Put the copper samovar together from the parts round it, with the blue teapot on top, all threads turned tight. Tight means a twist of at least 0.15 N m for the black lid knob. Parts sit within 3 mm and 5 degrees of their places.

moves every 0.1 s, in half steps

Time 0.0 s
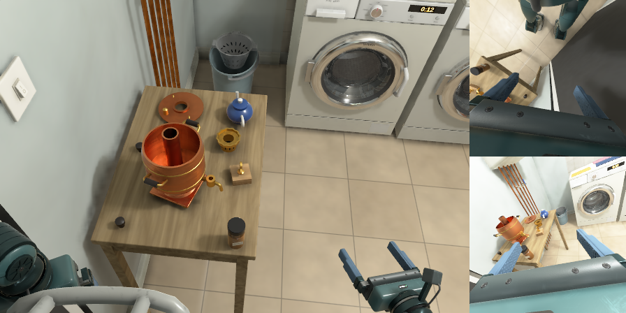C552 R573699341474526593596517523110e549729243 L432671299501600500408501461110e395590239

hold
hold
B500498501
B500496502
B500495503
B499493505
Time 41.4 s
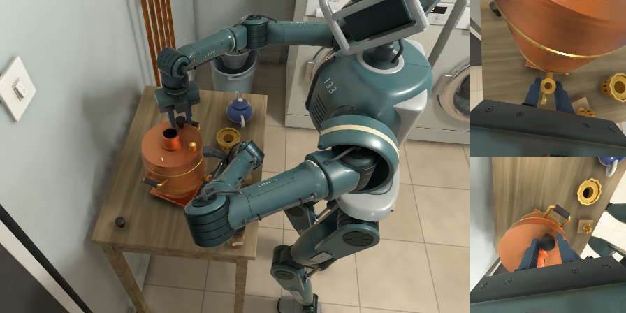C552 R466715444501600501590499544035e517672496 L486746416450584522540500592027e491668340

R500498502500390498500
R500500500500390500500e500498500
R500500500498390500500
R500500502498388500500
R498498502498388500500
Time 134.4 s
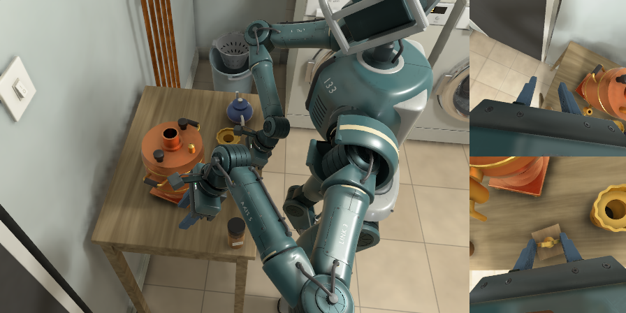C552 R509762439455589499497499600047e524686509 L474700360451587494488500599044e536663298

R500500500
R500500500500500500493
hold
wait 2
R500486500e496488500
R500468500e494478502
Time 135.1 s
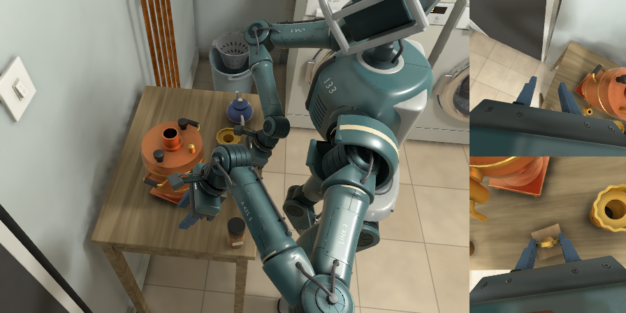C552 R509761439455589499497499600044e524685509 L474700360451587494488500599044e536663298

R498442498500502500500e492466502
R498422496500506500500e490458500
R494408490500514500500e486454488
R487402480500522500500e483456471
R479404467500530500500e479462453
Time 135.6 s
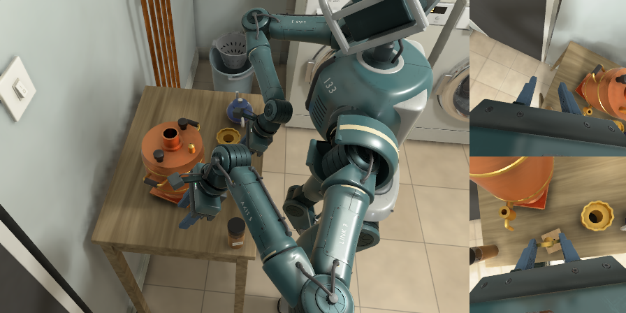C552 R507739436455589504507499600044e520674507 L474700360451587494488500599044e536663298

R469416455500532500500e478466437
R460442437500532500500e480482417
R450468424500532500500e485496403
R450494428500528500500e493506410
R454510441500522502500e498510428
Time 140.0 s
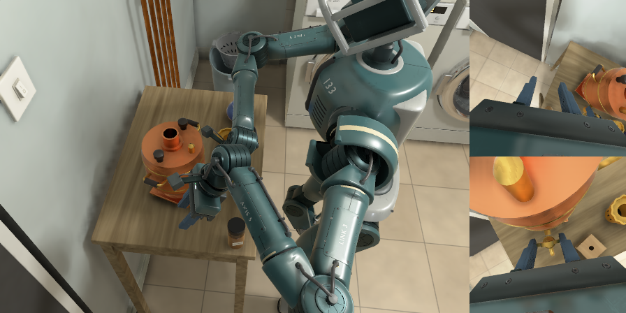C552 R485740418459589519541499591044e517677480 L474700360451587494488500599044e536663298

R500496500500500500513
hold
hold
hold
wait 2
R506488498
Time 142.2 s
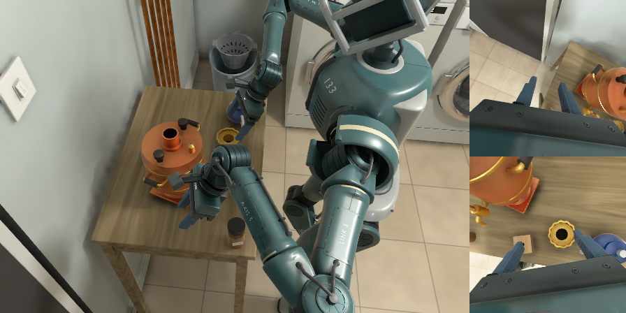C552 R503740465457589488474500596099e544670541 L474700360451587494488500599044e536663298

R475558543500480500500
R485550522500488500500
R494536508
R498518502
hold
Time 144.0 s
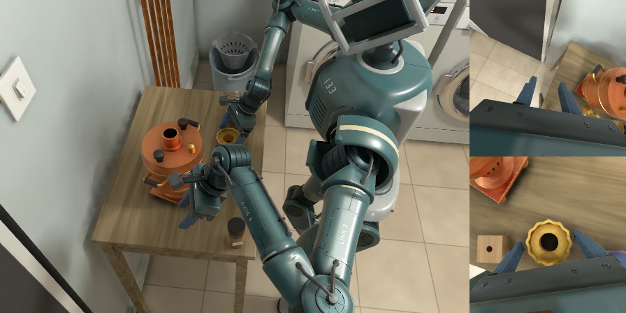C552 R500763471458589484464500593099e547680542 L474700360451587494488500599044e536663298

R500508500
hold
hold
R500500500500500500496
hold
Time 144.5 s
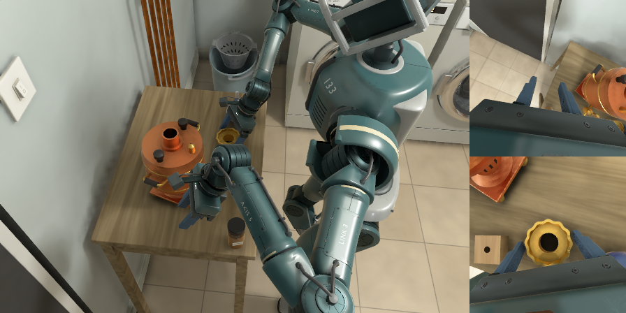C552 R500764471458589484464500593095e547680542 L474700360451587494488500599044e536663298

R500500500500500500496
hold
R500500500500500500496
hold
R500500500500500500496
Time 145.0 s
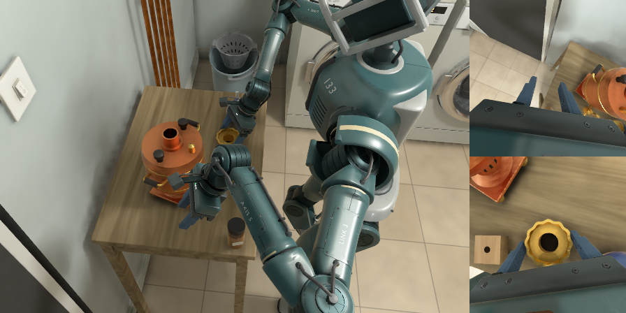C552 R500764471458589484464500593083e547680542 L474700360451587494488500599044e536663298

hold
R500500500500500500496
hold
R500500500500500500496
hold
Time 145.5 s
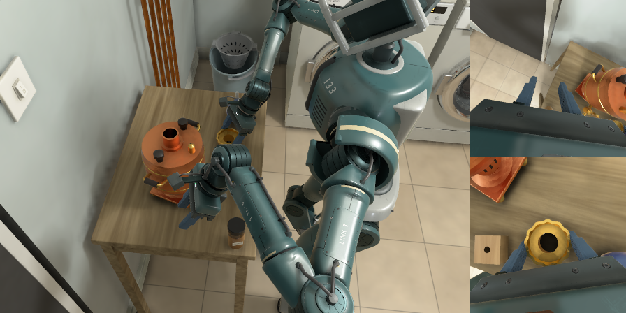C552 R500764471458589484464500593078e547680542 L474700360451587494488500599044e536663298

R500500500500500500496
R500500500500500500505
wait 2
R500486500
R500468500
R498444498
R494424494e496450506
R490410488e490442500
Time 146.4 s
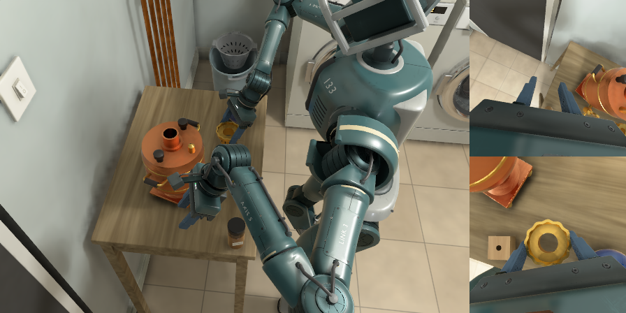C552 R499753471458589484464500593078e548674544 L474700360451587494488500599044e536663298

R486400484500502500500e488440496
R484396484e490440496 Le502502500
R484398484e492440492
R486398484e494440490
R486398484
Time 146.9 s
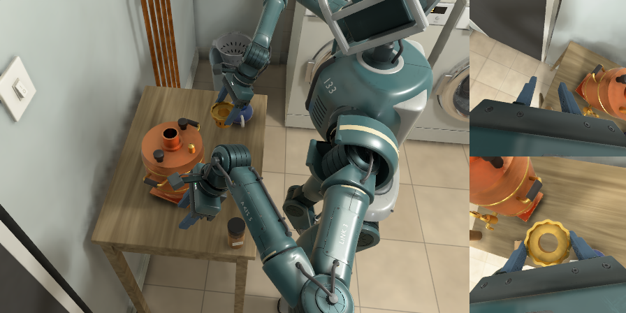C552 R495725467458589484465500594078e545657542 L474700360451587494488500599044e536663298

R483398481500502500500
R479400477
R471406469
R461416457e471450455
R448432444500502502500
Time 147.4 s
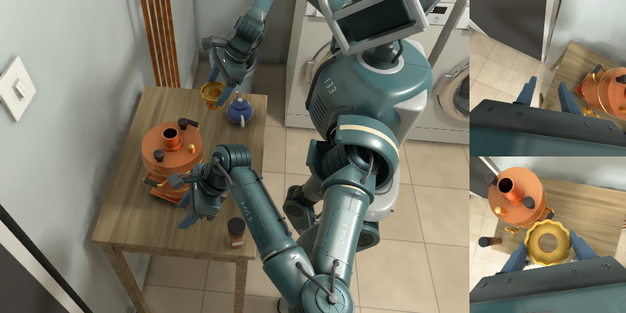C552 R487699459458589484466500594078e541643535 L474700360451587494488500599044e536663298

R438450434
R432470428
R428486426500502500500
R428496426
R430500426
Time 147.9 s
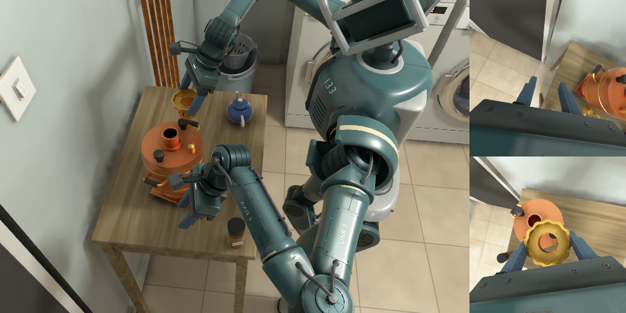C552 R468692440458589486468500595078e527640514 L474700360451587494488500599044e536663298

R440506438
R453512453
R473514475
R490514492
R498510500
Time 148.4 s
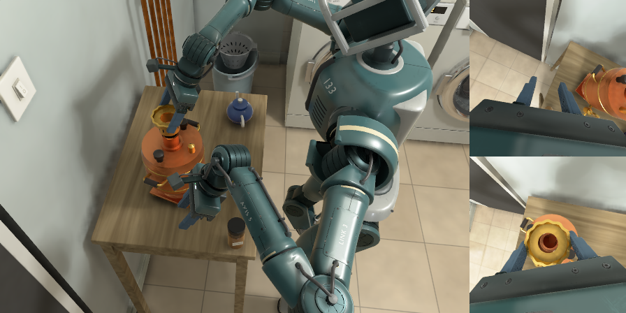C552 R458694429457589486468500595078e521643501 L474700360451587494488500599044e536663298

R500506500
hold
hold
hold
R502506500498502500500
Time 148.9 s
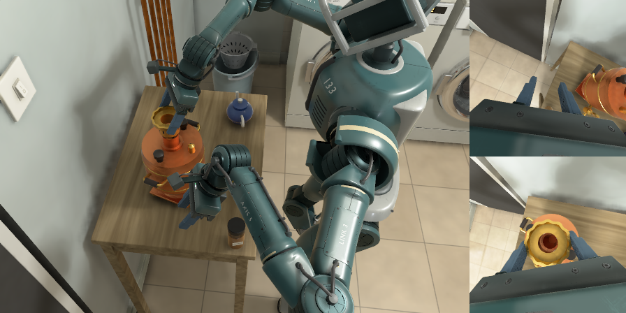C552 R458695429457589486468500595078e521644501 L474700360451587494488500599044e536663298

R502514500
R502516500
R500514500
R500514500
R500518500
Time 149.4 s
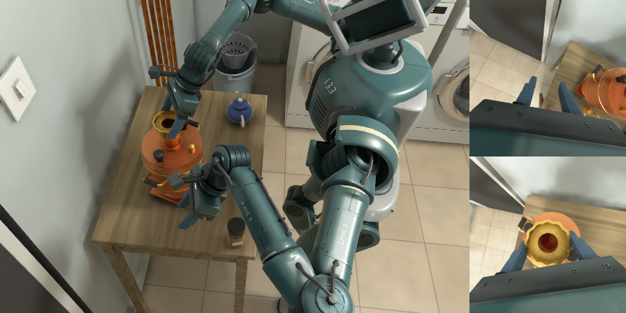C552 R458700429457589485469500595078e520646501 L474700360451587494488500599044e536663298

R500524500
R500528500
R500524500
R500520500
R500518500
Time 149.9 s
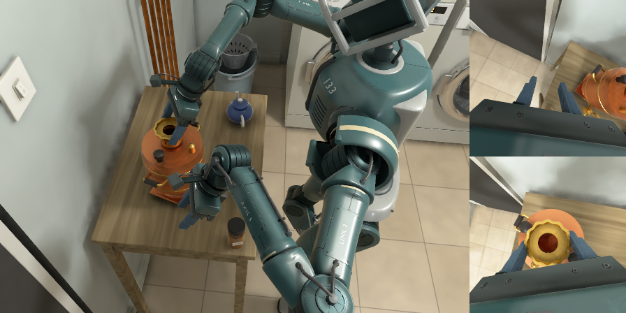C552 R458706429457589485469500595078e520649501 L474700360451587494488500599044e536663298

R500514500
R500508500
R502506500500500500500
hold
hold
R502506500500500500513
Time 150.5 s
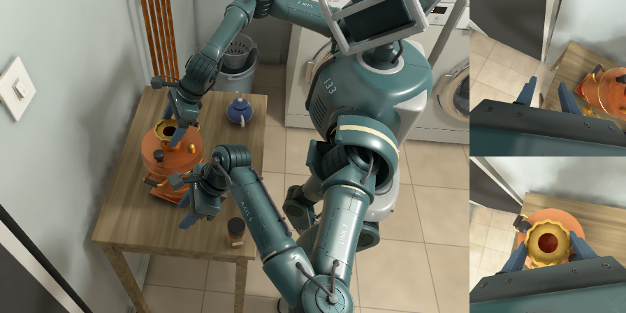C552 R458707429456589485469500595078e520649501 L474700360451587494488500599044e536663298

hold
hold
hold
hold
hold
R506486502e504482502
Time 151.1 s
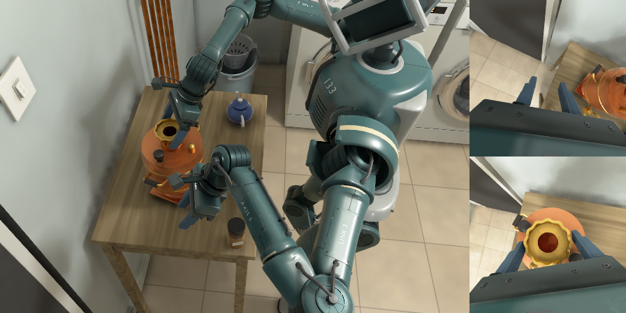C552 R459708429456589485469500595091e520650501 L474700360451587494488500599044e536663298

R516470508e508474510
R529456523500498500500
R543452539500494500518
R552466564500486500500
R555488584502482498500
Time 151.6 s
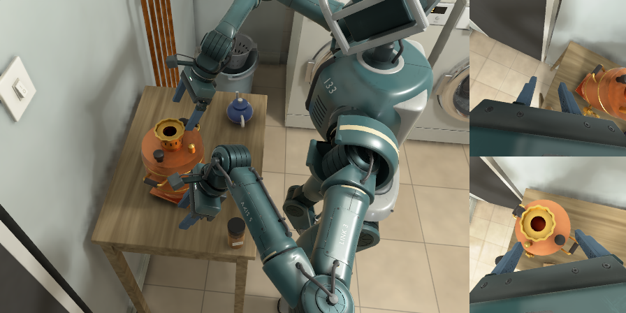C552 R469698440457589482462500592108e525643513 L474700360451587494488500599044e536663298

R557500594500480498500
R557502594500480498500
R557502596500480498500e577512594
R557502596502478500500e585514589
R557506596502478500500e590524581
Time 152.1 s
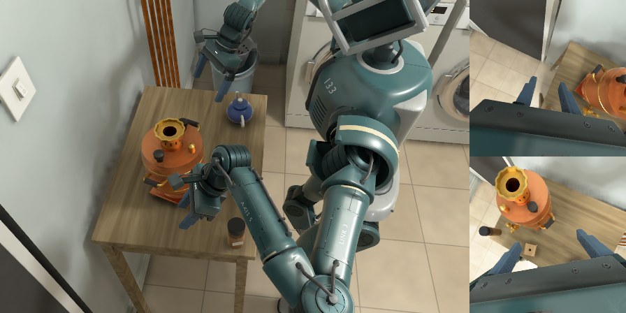C552 R485698465461589475445500583109e545646540 L474700360451587494488500599044e536663298

R557510594500480498500e594528571
R555524590500478498500e596532561
R553538588502476498500
R548556581502478498500
R544572573500478498500
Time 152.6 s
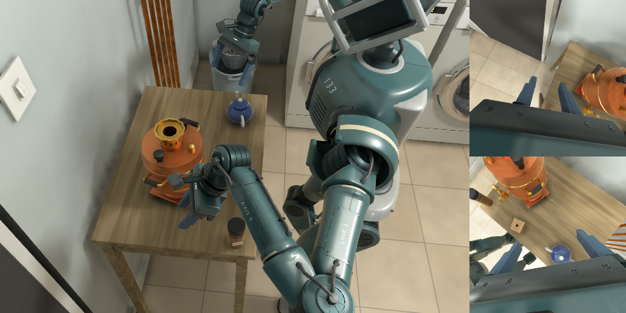C552 R500708489468589467429501570109e571656555 L474700360451587494488500599044e536663298

R538584561500478498500
R532590551502478500500
R527594547502478500500
R527596545500480498500
R521590537500484500500
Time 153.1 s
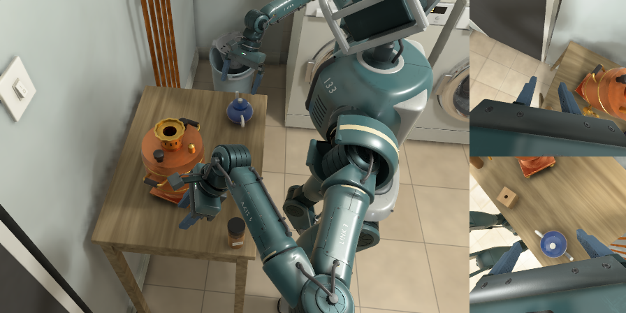C552 R509733502476589462417502555109e585666559 L474700360451587494488500599044e536663298

R515580526500488500500e504514500
R508554512
R502528504
R500514500
R500508500
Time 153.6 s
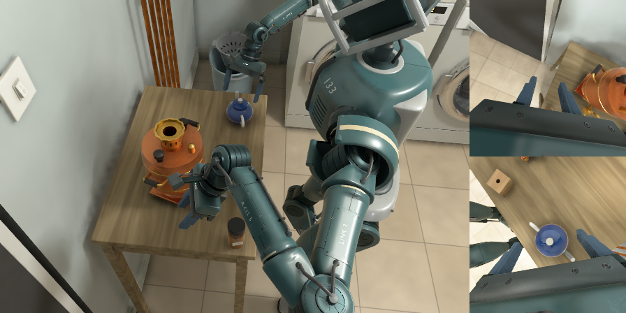C552 R510744504478589461414501552109e585668559 L474700360451587494488500599044e536663298

R500506500
hold
hold
hold
R498514500
R498532500
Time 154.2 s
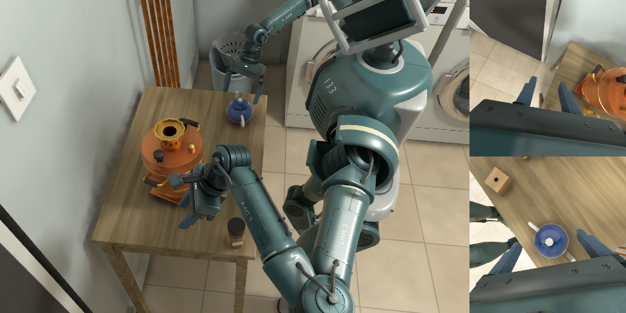C552 R510747504478589461414501552109e584669559 L474700360451587494488500599044e536663298

R498550500
R500560500
R500562500
R500554500
R500540500
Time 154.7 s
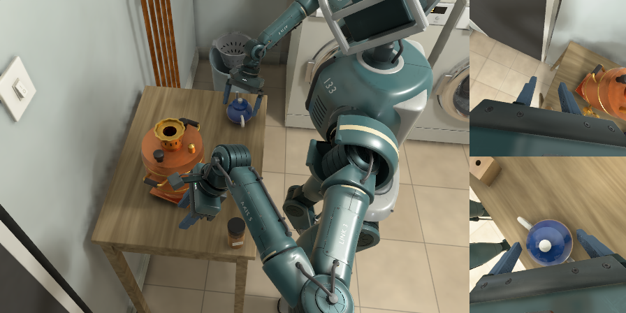C552 R510762505478589461414501552109e579674557 L474700360451587494488500599044e536663298

R498526500
R498518500
R500516500
hold
hold
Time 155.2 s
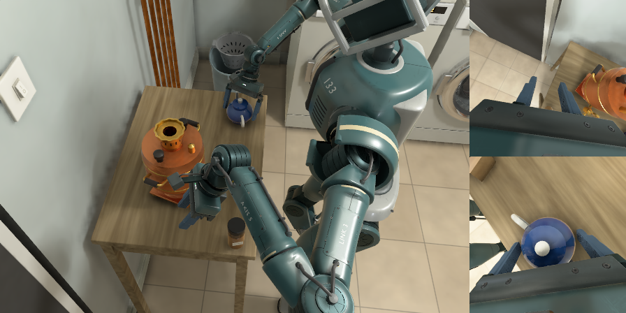C552 R510766504478589461414501552109e578676557 L474700360451587494488500599044e536663298

hold
R500500500500500500496
hold
R500500500500500500496
hold
R500500500500500500496
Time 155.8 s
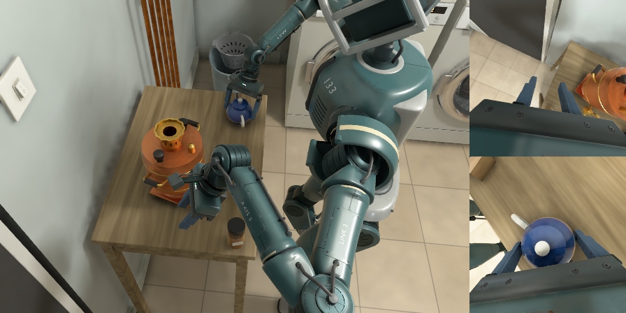C552 R510766504478589461414501552101e578676557 L474700360451587494488500599044e536663298

hold
R500500500500500500496
hold
R500500500500500500496
R500500500500500500505
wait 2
R500486500
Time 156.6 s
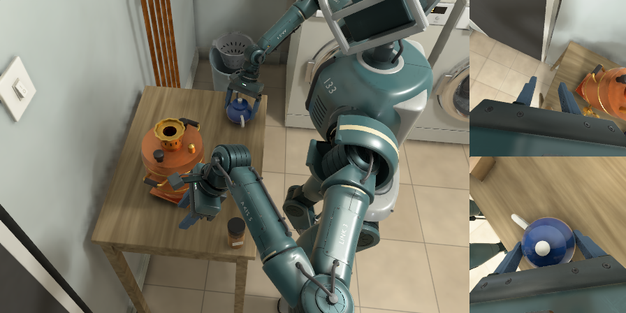C552 R511765504478590461414501552096e578676557 L474700360451587494488500599044e536663298

R500470498
R494446492e506476504
R488428484500504500500e504472504
R481418471500508500500e496474502
R475414461500512500500e488478500
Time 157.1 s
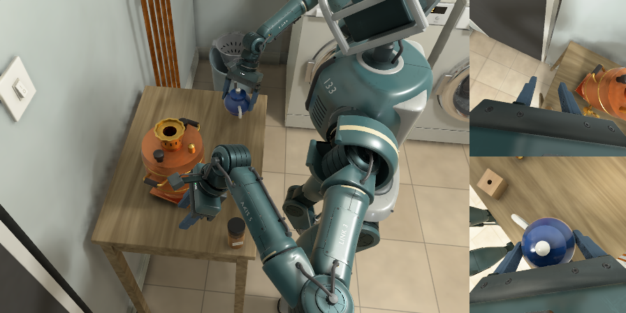C552 R507748500476589462417501555096e579671558 L474700360451587494488500599044e536663298

R471408455500512500500e478474497
R471410455500512500500e468472493
R471412455500512500500e466472493
R471410455500512502500e460468487
R471410455500512502500
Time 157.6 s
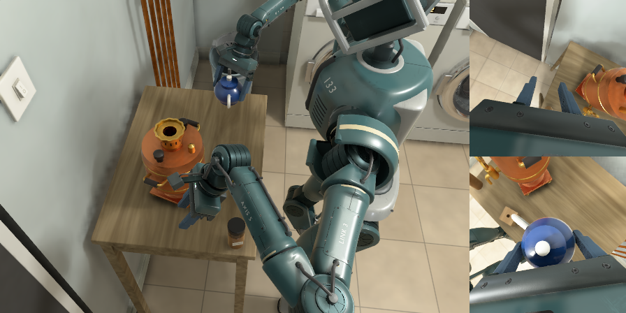C552 R499724488471590466424500565096e571663556 L474700360451587494488500599044e536663298

R471410455500512500500
R471412457500512500500
R469412455500514500500
R466416449500514500500e447454468
R464424443500512500500e443452460
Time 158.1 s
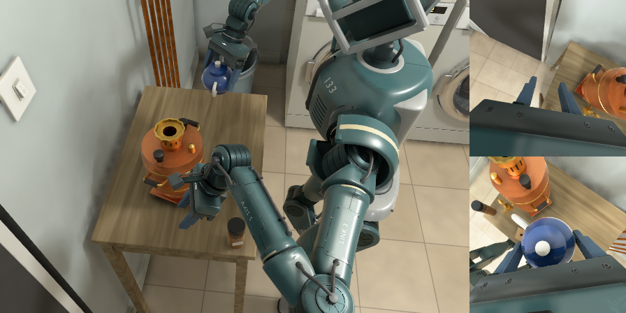C552 R490700475468590470433500574096e557652549 L474700360451587494488500599044e536663298

R458434437500512500500e439454452
R454446429500514502500
R448460420498514502500
R444474418498514500500
R445486416500514500500
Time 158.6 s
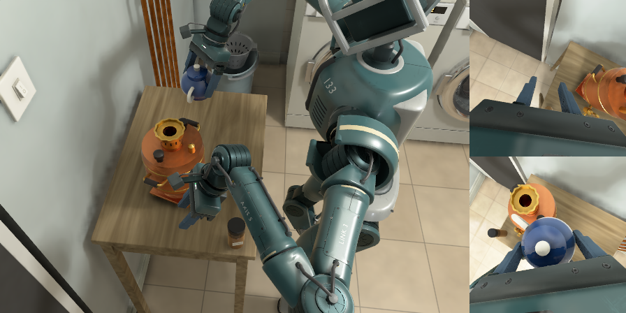C552 R476689455464590474443501582096e539642533 L474700360451587494488500599044e536663298

R445494414500512502500
R443498414500512502500
R443500416500512502500
R448504424498512502500e463494415
R458506437498510500500
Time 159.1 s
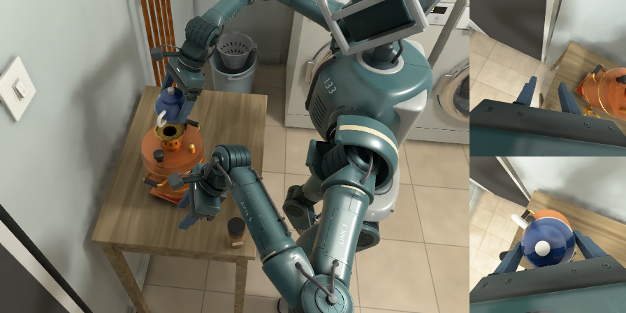C552 R461689432461590479453500588096e525640508 L474700360451587494488500599044e536663298

R473510461
R488514484500502502500
R496512498
R500508502
R500506502
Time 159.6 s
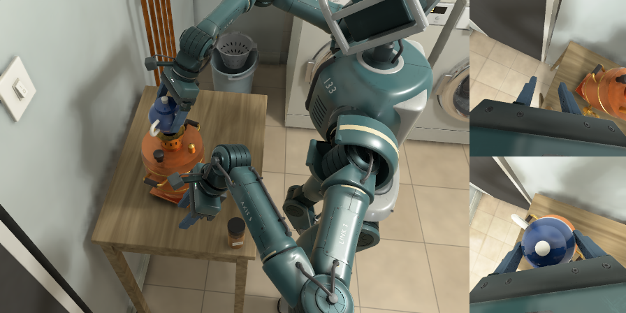C552 R458692429460589479454500589096e522641502 L474700360451587494488500599044e536663298

hold
R500500500
L500500500
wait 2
R500506500
R500512500
R500516500500500498500
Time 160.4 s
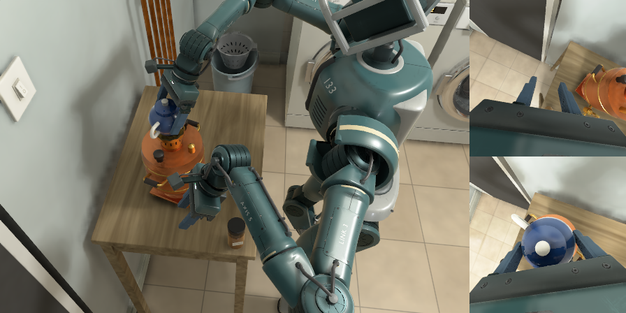C552 R458694429460589480454500589096e522642502 L474700360451587494488500599044e536663298

R500514500
R502512500
R502512500
R500514500
R500512500
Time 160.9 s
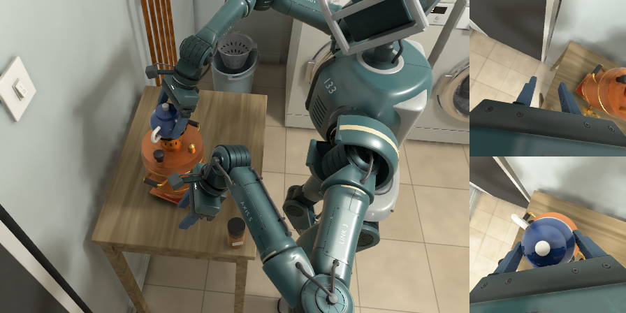C552 R458698429461590480454500589096e521644502 L474700360451587494488500599044e536663298

R500506500
hold
hold
R500504502500500500513
hold
hold
